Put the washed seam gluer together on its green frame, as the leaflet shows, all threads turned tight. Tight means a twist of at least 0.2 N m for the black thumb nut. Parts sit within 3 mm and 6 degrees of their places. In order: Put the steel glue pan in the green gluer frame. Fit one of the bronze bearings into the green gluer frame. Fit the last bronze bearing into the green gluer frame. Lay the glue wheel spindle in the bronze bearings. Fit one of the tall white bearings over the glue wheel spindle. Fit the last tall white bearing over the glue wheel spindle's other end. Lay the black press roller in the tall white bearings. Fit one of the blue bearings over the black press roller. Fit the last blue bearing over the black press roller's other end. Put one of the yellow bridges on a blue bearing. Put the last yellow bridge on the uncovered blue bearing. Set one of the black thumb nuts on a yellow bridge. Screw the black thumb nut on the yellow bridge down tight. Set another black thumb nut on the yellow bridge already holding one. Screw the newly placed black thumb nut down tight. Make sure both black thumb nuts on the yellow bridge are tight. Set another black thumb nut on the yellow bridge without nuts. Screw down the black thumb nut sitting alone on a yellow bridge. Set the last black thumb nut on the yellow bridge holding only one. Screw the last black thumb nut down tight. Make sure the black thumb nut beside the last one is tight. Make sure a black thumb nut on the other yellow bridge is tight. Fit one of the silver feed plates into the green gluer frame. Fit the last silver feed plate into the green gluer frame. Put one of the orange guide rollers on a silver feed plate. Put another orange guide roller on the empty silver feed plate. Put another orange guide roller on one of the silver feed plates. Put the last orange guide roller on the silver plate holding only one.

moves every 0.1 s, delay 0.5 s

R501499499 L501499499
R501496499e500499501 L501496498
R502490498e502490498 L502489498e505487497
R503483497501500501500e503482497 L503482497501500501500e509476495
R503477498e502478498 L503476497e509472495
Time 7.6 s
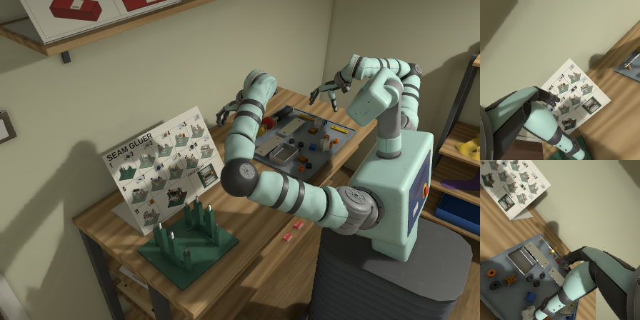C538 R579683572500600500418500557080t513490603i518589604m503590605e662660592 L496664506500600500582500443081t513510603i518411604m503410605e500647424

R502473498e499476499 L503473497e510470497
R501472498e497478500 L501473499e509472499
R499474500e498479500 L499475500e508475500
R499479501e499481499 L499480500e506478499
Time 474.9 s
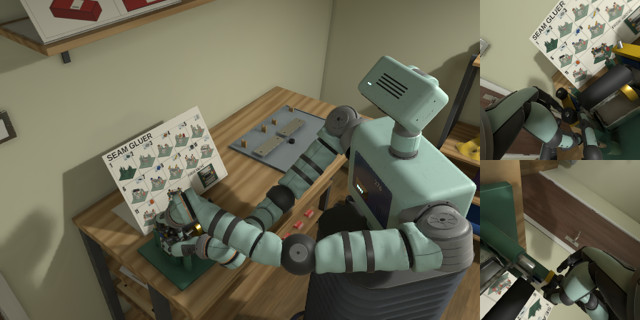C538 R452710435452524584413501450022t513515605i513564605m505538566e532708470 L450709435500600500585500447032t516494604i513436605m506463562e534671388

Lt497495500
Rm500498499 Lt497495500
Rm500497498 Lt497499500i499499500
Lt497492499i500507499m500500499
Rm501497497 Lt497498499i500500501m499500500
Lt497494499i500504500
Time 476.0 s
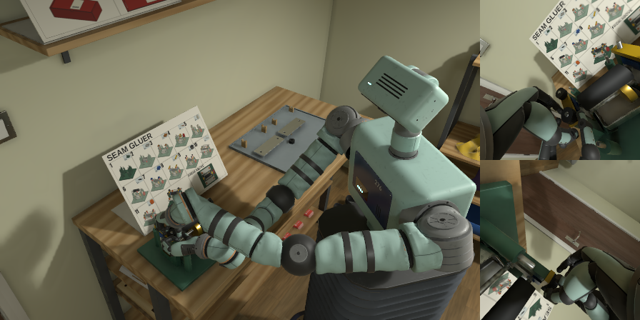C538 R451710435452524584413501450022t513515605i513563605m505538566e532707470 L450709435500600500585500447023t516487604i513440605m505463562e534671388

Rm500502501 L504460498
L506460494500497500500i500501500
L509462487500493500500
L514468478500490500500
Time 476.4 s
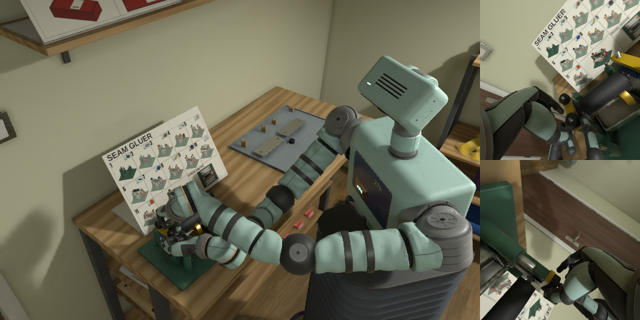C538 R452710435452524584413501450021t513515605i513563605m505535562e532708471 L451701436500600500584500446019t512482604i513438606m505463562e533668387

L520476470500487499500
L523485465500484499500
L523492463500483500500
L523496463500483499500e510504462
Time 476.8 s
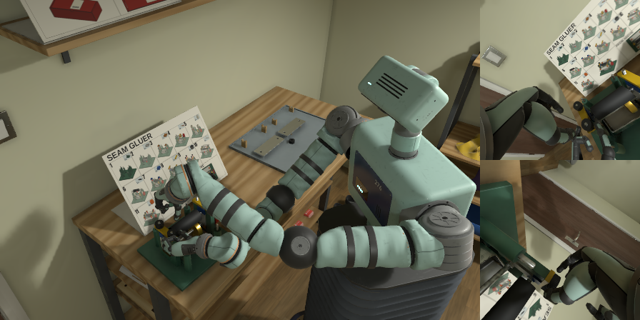C538 R451710435452524584413501450022t513515605i513563605m505536562e532708471 L453684433500600500587500450020t512483604i513438605m505463562e532661383

L523497463500483499500
L523497463500483499500
L523498463500483499500
L522498465500484499500
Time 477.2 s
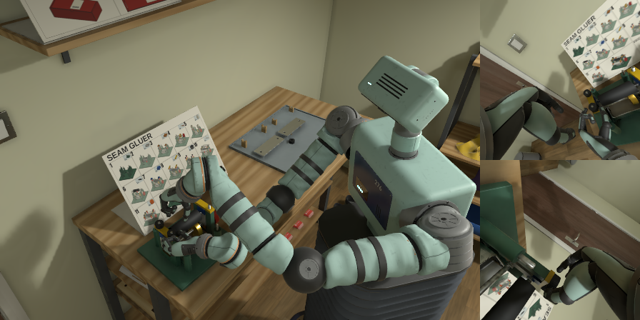C538 R452710435452524584413501450022t513515605i513563605m505537563e532708471 L462677419499600500596501471020t512483604i513438605m505463562e535664367

L520498468500485499500
L518498473499487499500
L515498478499489499500
L511498483500491499500
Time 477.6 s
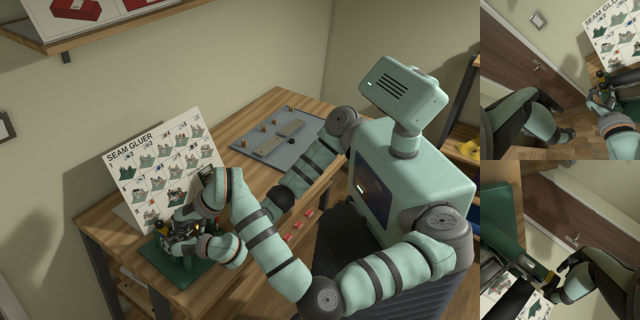C538 R452710435452524584413501450022t513515605i513563605m505537563e532708471 L471676402499600500600501497020t512483604i513438605m505463562e540664351

L508498488500494499500
L505498494500497499500
L503498498
hold
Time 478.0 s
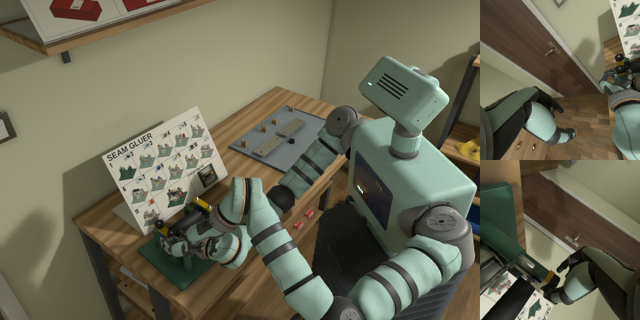C538 R452710435452524584413501450022t513515605i513563605m505537563e532708471 L479675389499600500599501517020t512483604i513438605m505463562e546661341

hold
L501499502
hold
L501499502
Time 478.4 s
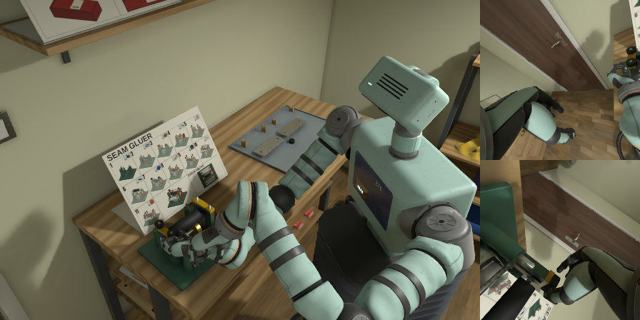C538 R452710435452524584413501450022t513515605i513563605m505537563e532708471 L481675385500600500597500523020t512483604i513438605m505463562e548660338

R501499502499501501500 L500499504
R501499503 L499499505
R501498502500501500500
R501498502
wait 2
R500494503498500499500
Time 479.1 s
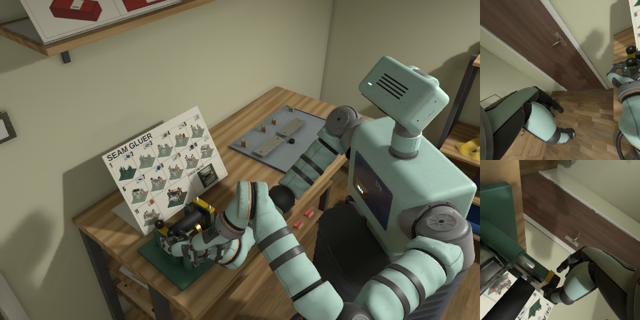C538 R452710435452524584413500451022t513515605i513563605m505537563e532708471 L481675386500600500597500523020t512483604i513438605m505463562e548660339

R500489505496500498500e494496504
R500487504495500498500e493495504
R500486503495499497500e494495503
R498487504495496497500
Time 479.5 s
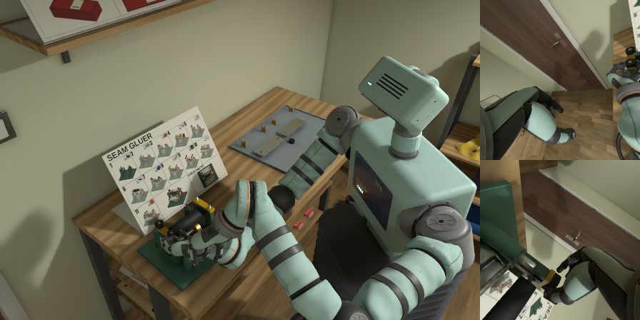C538 R452710435453524585413500451022t513515605i513563605m505537563e532708470 L481675387500600500597500523020t512483604i513438605m505463562e548660339

R496490506494493497500
R494494509494489496500
R492497513495487496500
R491498514495486496500e490501533
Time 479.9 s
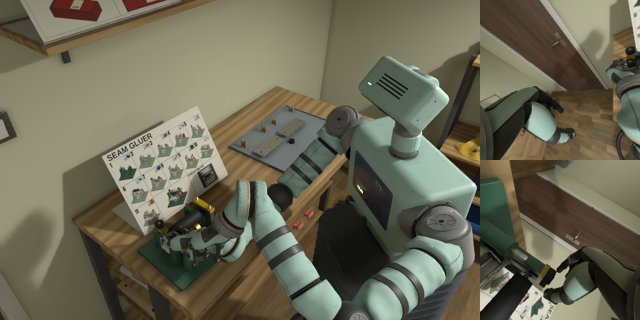C538 R451706436453531583413500451022t513515605i513563605m505537563e530707472 L481675387500600500597500523020t512483604i513438605m505463562e548660339

R490497513495485496500e489498534
R491498512495486496500e492498529
R492497511496488496500
R494497509497490497500
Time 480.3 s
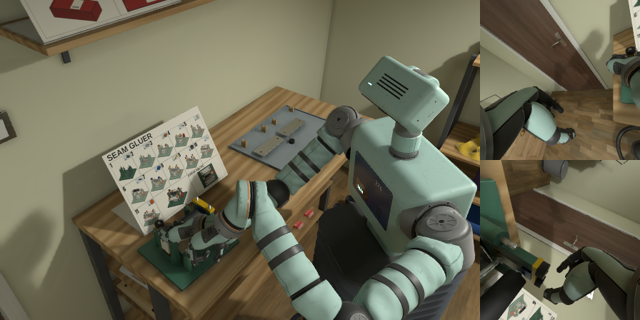C538 R448704439445540573420500440022t513515605i513563605m505537563e529708477 L481675386500600500597500523020t512483604i513438605m505463562e548660339

R496498507498492498500
R497498505499495498500
R499498503499497498500
R500498502499498499500
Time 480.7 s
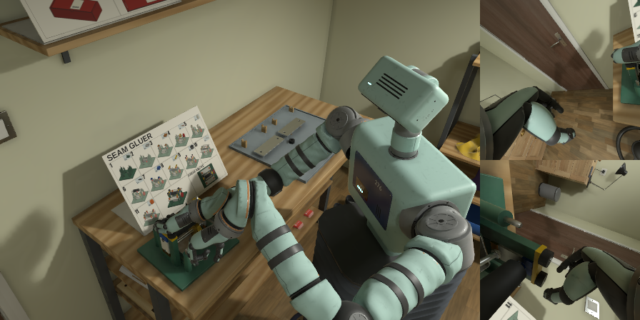C538 R443704444433549555437500423022t513515605i513563605m505537563e525708494 L481675387500600500597500523020t512483604i513438605m505463562e548660339

hold
hold
hold
R501499499 L502498499500499500500 B500500499
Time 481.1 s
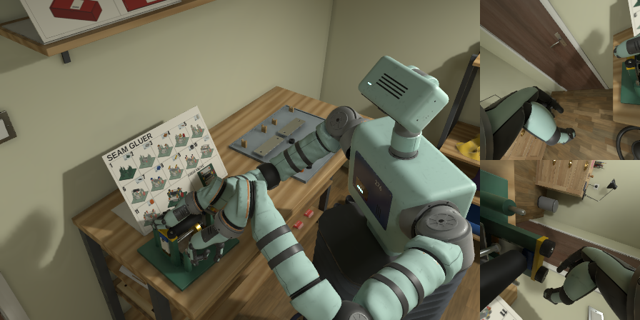C538 R441704446430552549443501418022t513515605i513563605m505537563e524707498 L481675387500600500597500523020t512483604i513438606m505463562e548660339

R501499496500499500500 L503498497 B500500497
R502498492 L505498494500498501500 B501500493
R503498488500498501500 L507498491 B501500489
R503499484500497501500 L508499488500497500500e506503493 B501500486
R503498481500496500500 L510499486500496499500e507503492 B502499484
R503498479500496500500 L511498484500496500500 B502499482
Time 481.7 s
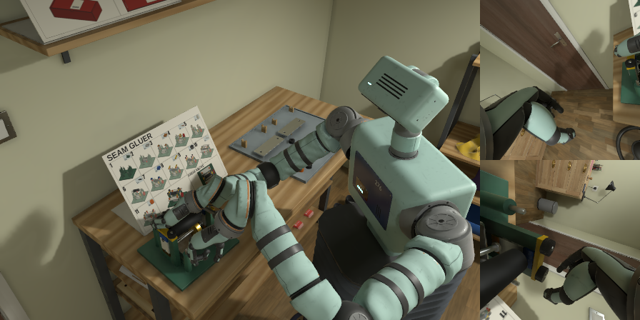C538 R441704446430553547444500417022t513515605i513563605m505537563e524707499 L481675387500600500597499523020t512483604i513438605m505463562e548660339

R503499479500496500500 L511499483499496500500 B502500480
R504498477500496500500 L512498483499496500500 B502500479
R504498476500496500500 L513498482500496500500 B502499479
R504498476499495500500 L512498482500496500500 B502499479
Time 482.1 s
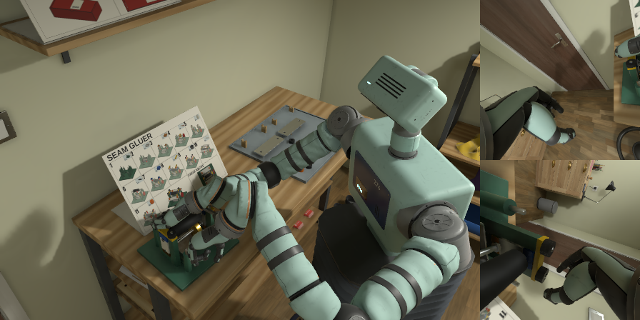C538 R441704446429552548444500417022t513515605i513563605m505537563e524706499 L481675386500600500597500523020t512483604i513438605m505463562e547660337

R504498478499495500500 L512498484500496499500 B502500480
R504499480500496500500 L511499485500496499500 B502500482
R503499482500497500500 L509499486500497500500 B502500484
R503498485500497500500 L508498489500498500500 B501500486
